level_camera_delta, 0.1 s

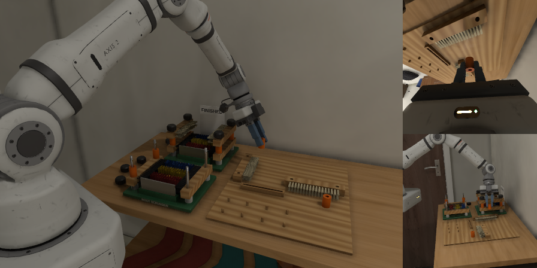R 182 380 866, 40 87 -29, 60 -1 80, 19. Camera 491, -1 38 93, 100 2 0

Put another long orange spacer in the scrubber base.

R443480484499499501481
